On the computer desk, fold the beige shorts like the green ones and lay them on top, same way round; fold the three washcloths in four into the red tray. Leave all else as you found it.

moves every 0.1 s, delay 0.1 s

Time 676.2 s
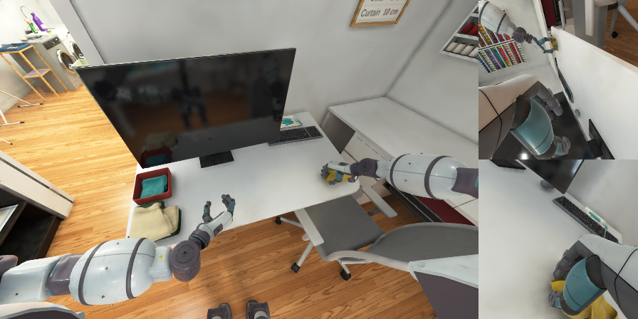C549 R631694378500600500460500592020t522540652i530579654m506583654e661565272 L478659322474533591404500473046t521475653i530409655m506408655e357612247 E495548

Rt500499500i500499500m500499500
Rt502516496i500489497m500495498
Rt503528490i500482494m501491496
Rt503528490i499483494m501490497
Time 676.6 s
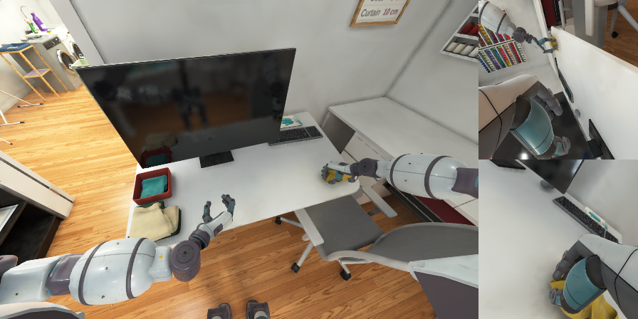C549 R631694378500600500460500592004t523550649i530571652m506578653e661565272 L478659322474533591404500473046t521475653i530409655m506408655e357612247 E495548

Rt502520492i499488496m500492498
Ri499487496m500495499
Rt503517493i500485495m500496499
Rt504517492i500483494m500496499
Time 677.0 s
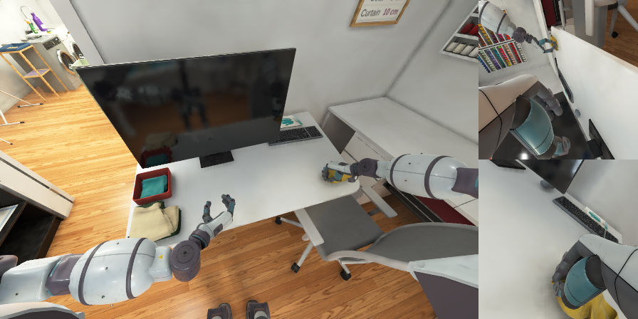C549 R631694378500600500460500592000t521556648i529571652m506571651e661565272 L478659322474533591404500473046t521475653i530409655m506408655e357612247 E495548

Rt504518492m500495499
Ri499484494
Rt505518492i499484494m500495499
Rt505519492m500494498
Ri499483493
Rt505520491m501494498
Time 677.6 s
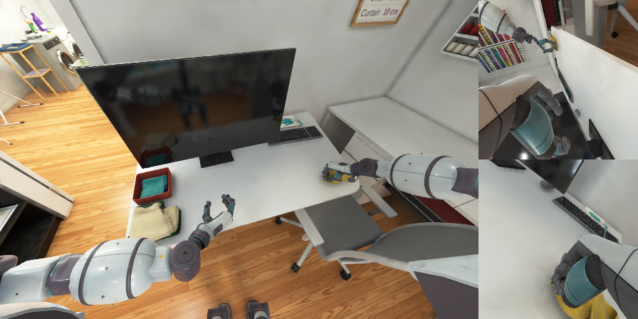C549 R631694378500600500460500592000t520557648i529568653m506570652e661565272 L478659322474533591404500473046t521475653i530409655m506408655e357612247 E495548

Rt505520491i499482493m501493498
hold
Rt506521490i500482492
Rt506522490i500482492m500492497
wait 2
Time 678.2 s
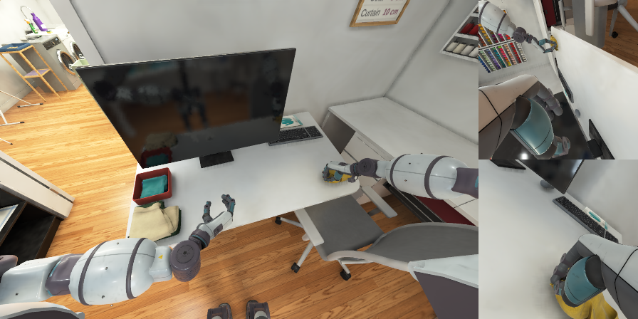C549 R631694378500600500460500592000t520557649i531566653m505569653e661565272 L478659322474533591404500473046t521475653i530409655m506408655e357612247 E495548

Rt505522490i498483492m501492497
R500498500
R499493500
R499487500i497483492
R498481500t505522490m501491496
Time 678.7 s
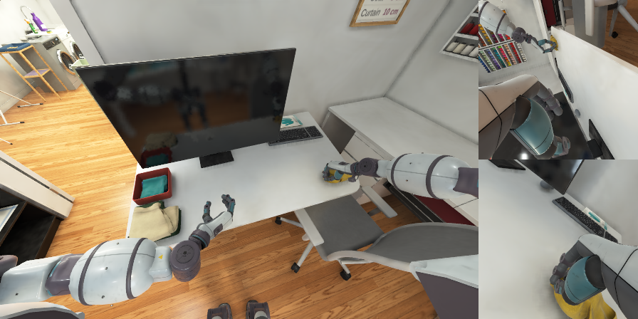C549 R631691378500600500460500592000t520558649i532565653m506569653e662563271 L478659322474533591404500473046t521475653i530409655m506408655e356612247 E495548

R497479499e504486495
R496478500500498500500e504487495
R494479500500496500500i497482492
R492481499499495500500
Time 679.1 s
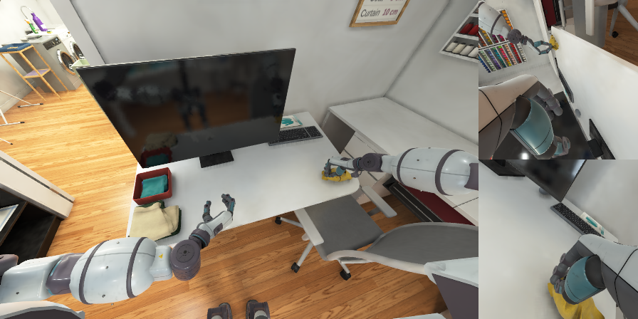C549 R630683378500600500458500591000t520559649i531566653m506569653e664559269 L478659322474533591404500473046t521475653i530409655m506408655e357612247 E495548

R489479501500495500500t506522489m501490496
R488479501500495500500i499480491
R487483500500495501500
R490487500500496501500
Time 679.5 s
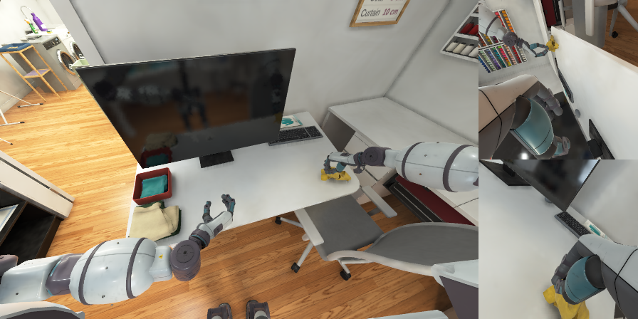C549 R625675378500600500452500588000t518558649i527567654m506569653e665557267 L478659322474533591404500473046t521475653i530409655m506408655e357612247 E495548

R493492500t507523489
R497496501500499500500
hold
hold
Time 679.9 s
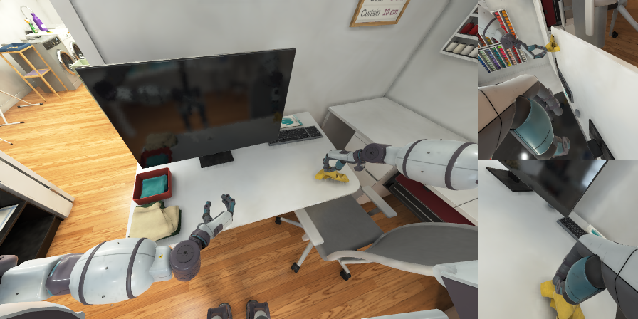C549 R623673378500600500450500586000t518558650i526567654m506569654e665556267 L478659322474533591404500473046t521475653i530409655m506408655e357612247 E495548

hold
hold
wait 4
R498494500500499500500
R495487501500498500500
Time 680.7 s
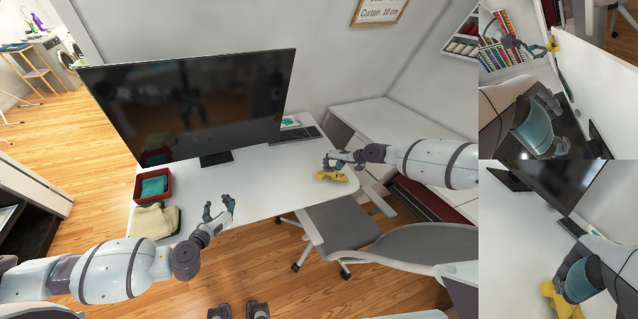C549 R623673378500600500450500586000t518558650i526567654m506569654e665556267 L478659322474533591404500473046t521475653i530409655m506408655e357612247 E495548

R493479501500497500500
R490475501500496500500
R488472501499496500500
R486471501499496500500
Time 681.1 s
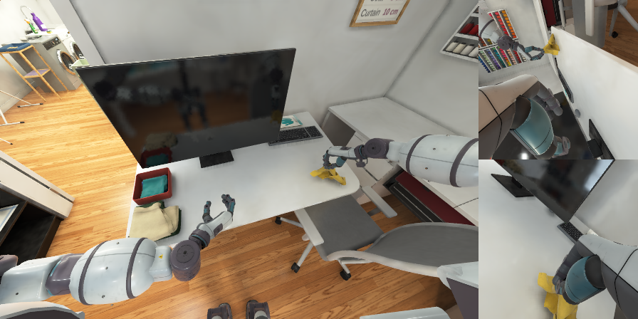C549 R620664379500600500446500584000t518558650i526567654m506569654e666554265 L478659322474533591404500473046t521475653i530409655m506408655e357612247 E495548

R485471502500496500500e501490499
R484472501500495500500
R483472501500495500500
R483475500499495500500
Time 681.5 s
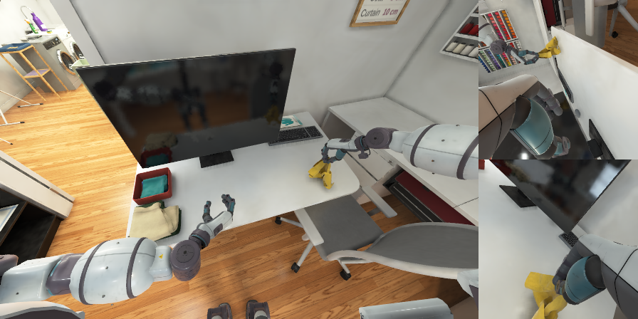C549 R614652380500600500440500580000t517558650i526567654m506569654e667550264 L478659323474533591404500473046t521475653i530409655m506408655e357612247 E495548

R482476501500495500500
R481477501500495500500
R480478500500496500500
R479478501500496501500
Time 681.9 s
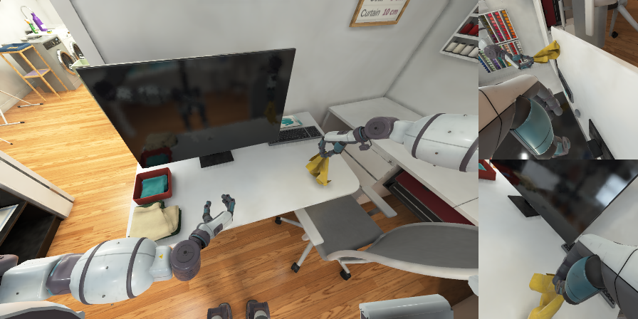C549 R606643379501600500435500576000t517557650i526567654m506569654e667549264 L478659322474533591404500473046t521475653i530409655m506408655e357612247 E495548

R477479501500495501500
R476480500499495500500
R475480500499495500500
R473479500500495500500
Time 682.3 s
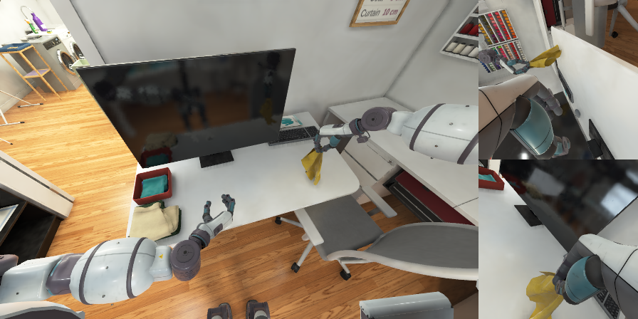C549 R597634380500600500430500572000t517557650i526567654m506569654e666548267 L478659322474533591404500473046t521475653i530409655m506408655e357612247 E495548

R473481500500495500500e496494510
R472482500500496500500e495493512
R471483500500496500500
R470485499500495500500
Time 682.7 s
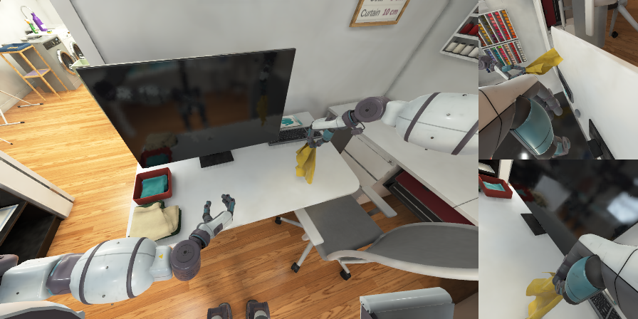C549 R586627380501600500426500567000t517557650i526567654m506569654e664546272 L478659323474533591404500473046t521475653i530409655m506408655e357612247 E495548

R470486499500495501500
R471487499499495501500t508524488
R471490499499495500500
R471490500500496500500e492495516
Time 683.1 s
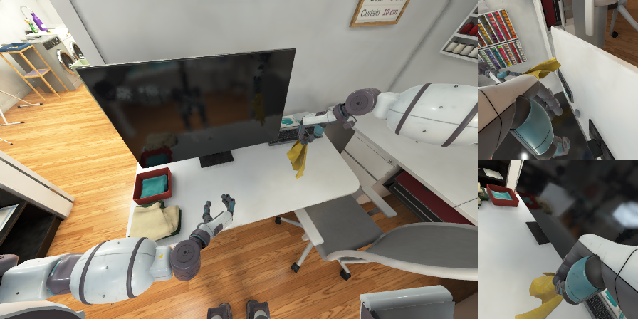C549 R573621379500600499421500562000t517557650i526567654m506569654e661545277 L478659323474533591404500473046t521475653i530409655m506408655e357612247 E495548

R470492499500496500500e492494516
R470492499500496500500
R470494499500496500500
R470493499500496501500
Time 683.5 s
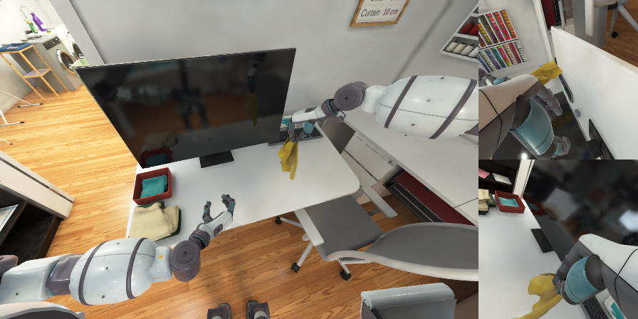C549 R561618379501600500418501557000t517557650i526566654m506569654e657543284 L478659322474533591404500473046t521475653i530409655m506408655e357612247 E495548

R470494499500496501500
R470494499500496500500
R469495499501496500500e487495518
R468495499501497500500
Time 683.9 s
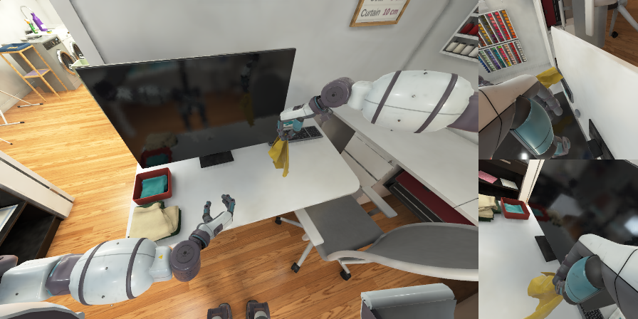C549 R549615378500600499415501553000t517557650i526566654m506569654e653542291 L478659322474533591404500473046t521475653i530409655m506408655e356612247 E495548

R468495499500497500500
R468497498499496500500
R469498498500496501500
R471498499501497501500e486496517
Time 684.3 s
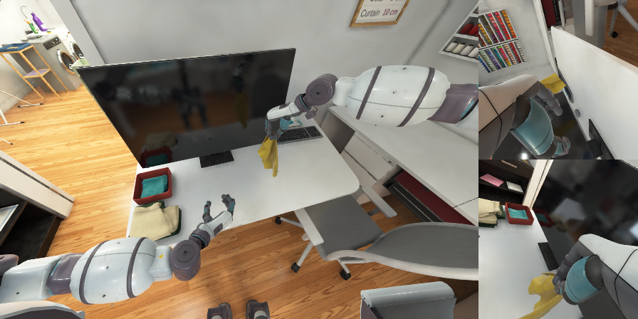C549 R536614378500600499412501548000t517557650i526566654m506569654e647542299 L478659323474533591404500473046t521475653i530409655m506408655e357612247 E495548

R477499499500498500500
R482499499500498500500
R490499499
hold
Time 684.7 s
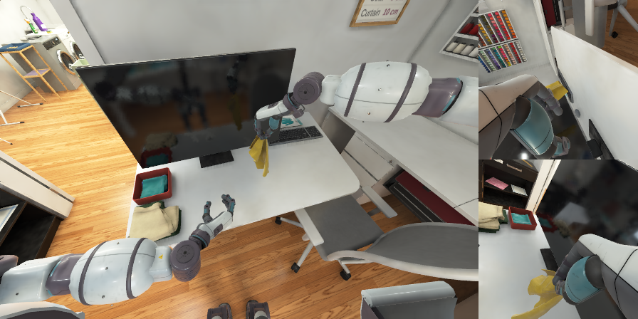C549 R527613377500600500411500545000t517557650i526566654m506569654e643540304 L478659322474533591404500473046t521475653i530409655m506408655e357612247 E495548

hold
hold
hold
hold
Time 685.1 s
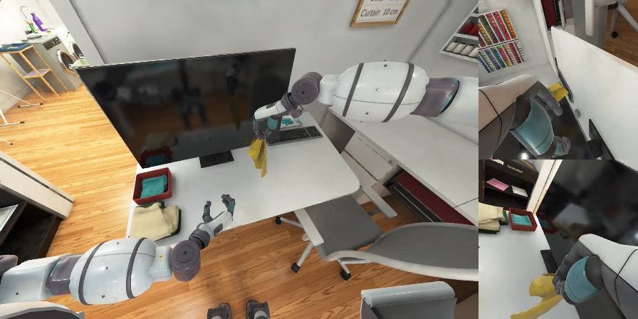C549 R527613377500600500411500545000t517557650i526566654m506569654e642540304 L477659322474533591404500473046t521475653i530409655m506408655e356612247 E495548

R500501501
hold
hold
hold
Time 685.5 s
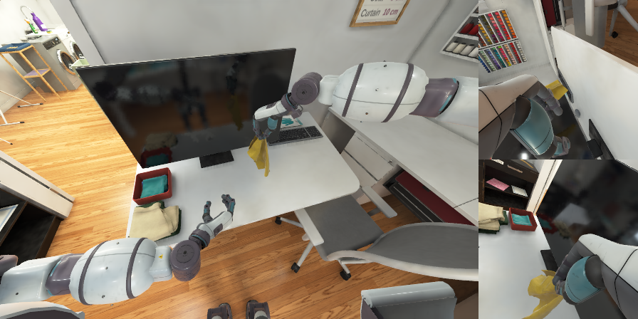C549 R527613377500600500411500545000t517557650i526566654m506569654e642541304 L478659322474533591404500473046t521475653i530409655m506408655e357612247 E495548

hold
hold
hold
hold
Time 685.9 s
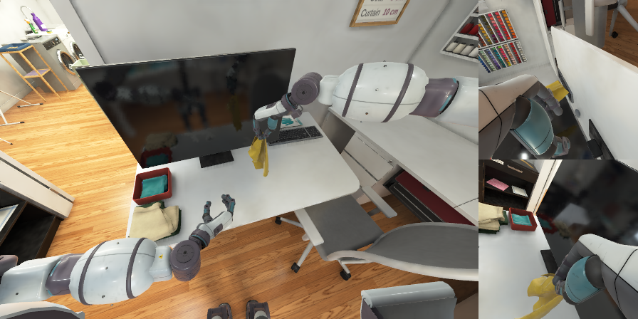C549 R527613377500600500411500545000t517557650i526566654m506569654e642541304 L478659322474533591404500473046t521475653i530409655m506408655e357612247 E495548

hold
hold
hold
hold
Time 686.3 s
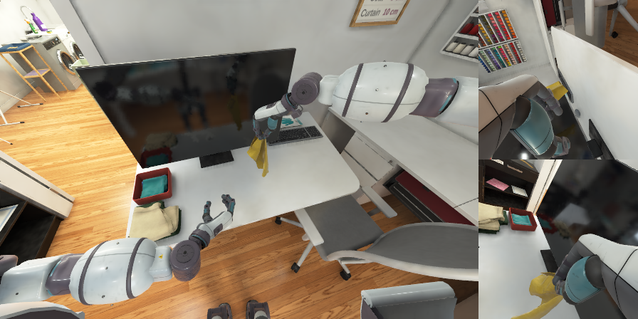C549 R527613377500600500411500545000t517557650i526566654m506569654e642541304 L478659322474533591404500473046t521475653i530409655m506408655e357612247 E495548

hold
hold
hold
hold
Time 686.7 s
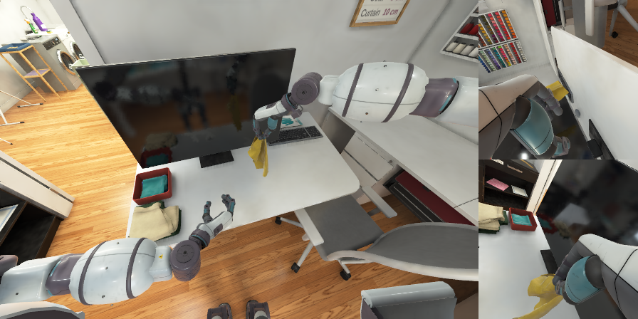C549 R527613377500600500411500545000t517557650i526566654m506569654e642541304 L478659322474533591404500473046t521475653i530409655m506408655e357612247 E495548

hold
hold
hold
hold
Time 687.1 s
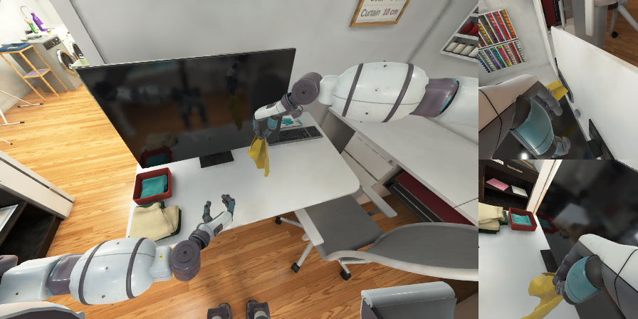C549 R527613377500600500411500545000t517557650i526566654m506569654e642541304 L478659322474533591404500473046t521475653i530409655m506408655e357612247 E495548

hold
hold
hold
hold
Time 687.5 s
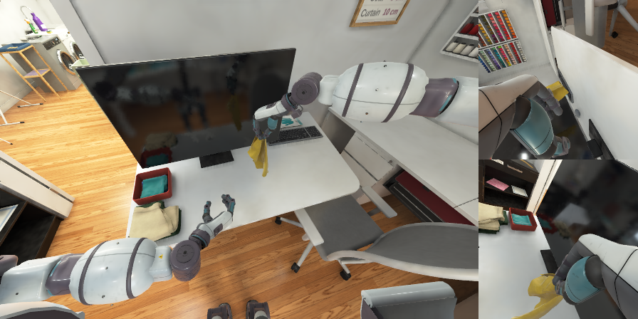C549 R527613377500600500411500545000t517557650i526566654m506569654e642541304 L478659322474533591404500473046t521475653i530409655m506408655e357612247 E495548

hold
hold
hold
hold
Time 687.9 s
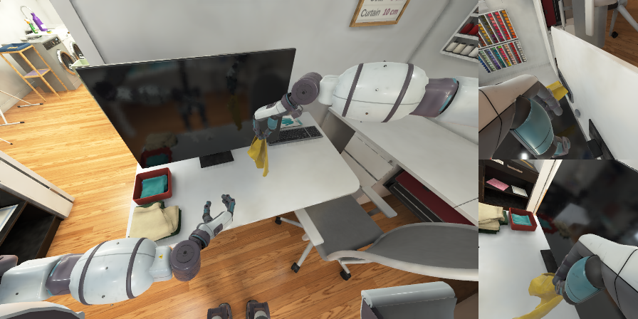C549 R527613377500600500411500545000t517557650i526566654m506569654e642541304 L478659322474533591404500473046t521475653i530409655m506408655e357612247 E495548

hold
hold
hold
hold
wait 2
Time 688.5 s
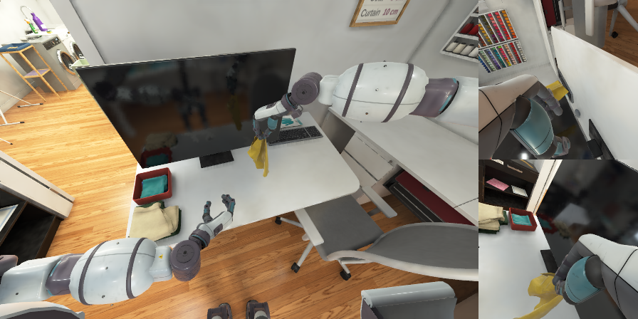C549 R527613377500600500411500545000t517557650i526566654m506569654e642541304 L478659322474533591404500473046t521475653i530409655m506408655e357612247 E495548

hold
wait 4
L500500501
L500501502498501500500
L500503504497501499500
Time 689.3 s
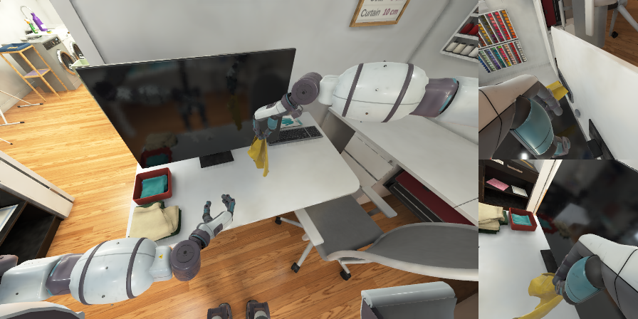C549 R527613377500600500411500545000t517557650i526566654m506569654e642541304 L478659323475534591404500473046t521475653i530409655m506408655e356612248 E495548

L499504507496500498500e499499498
L499506509495500498500e499500497
L499506511494501497500e499499497
L499507512493501496500e498498499
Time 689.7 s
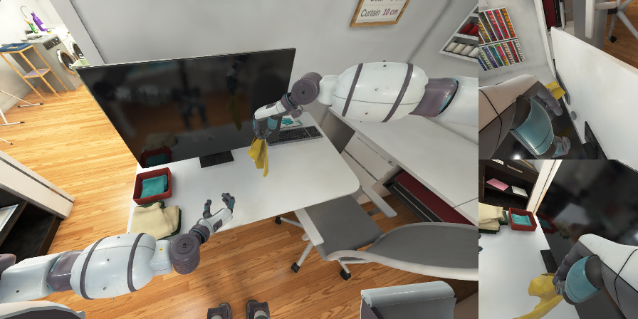C549 R527613378500600500411500545000t517557650i526566654m506569654e642541304 L477661326476541588404501474046t521475653i530409655m506408655e356611247 E495548

L499508512491501494500e498499498
L500508513490501493500e498499498
L501508512489501492500e498499498
L503507511488501490500e499499498
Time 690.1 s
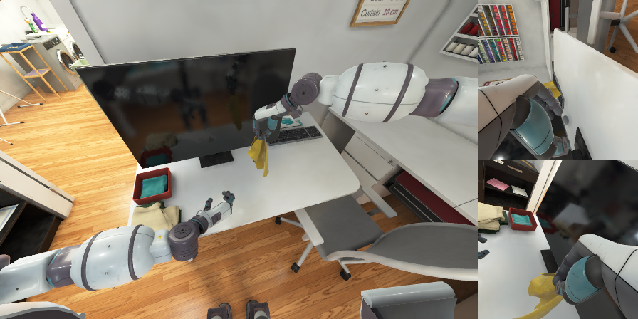C549 R527613377500600500411500545000t517557650i526566654m506569654e642540303 L478665331482554582404507474046t521475653i530409655m506408655e356611246 E495548

L506508509487502488500e500500498
L508507507486502487500e500501498
L510505505485502485500e502502498
L513504504484501483500e502504497
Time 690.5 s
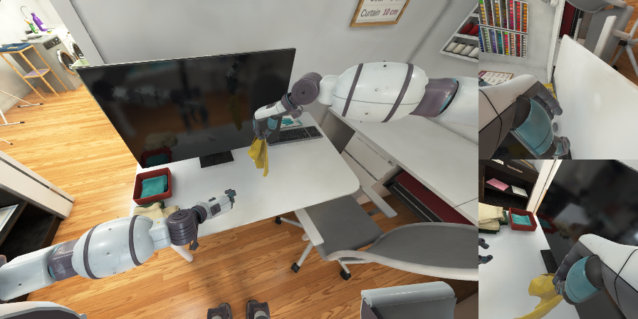C549 R527613377500600500411500545000t517557650i526566654m506569654e642541304 L481669333495571570405519474046t521475653i530409655m506408655e356612246 E495548

L515500503484501481500e503505497
L516497503484500480500e503506497
L516492503484499478500e503506496
L515489505484498476500e503506496
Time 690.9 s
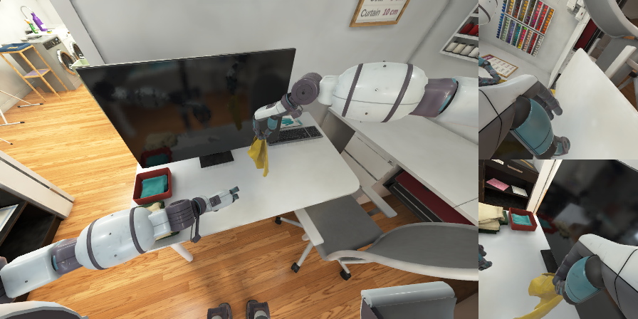C549 R527613378500600500411500545000t517557650i526566654m506569654e642541304 L489668334517584552413538467046t521475653i530409655m506408655e357614245 E495548

L512486507484497475500e503506496
L509485509483495475500e503507495
L507484510482494474500e504507495
L505485511482493474500e505508495
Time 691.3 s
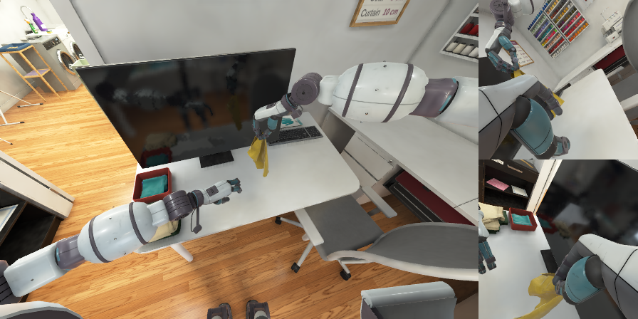C549 R527613378500600500411500545000t517557650i526566654m506569654e642541304 L494662336544583534433556451046t521475653i530409655m506408655e358616243 E495548

L502486513481491474500e505508494
L499488514480490475500e505509494
L496488516481490475500e505508494
L493490517481490476500e505509493
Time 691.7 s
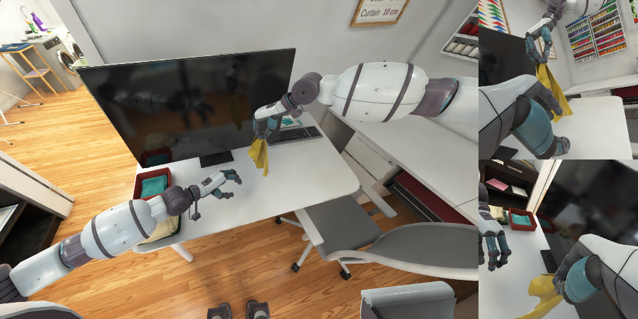C549 R527613378500600500411500545000t517557650i526566654m506569654e642541304 L495656341569570519462558428046t521475653i530409655m506408655e360619241 E495548

L491490519482489477500e506509493
L488490520482489477500e506509493
L486492521483489478500e506509493
L483493523483488478500e506509492
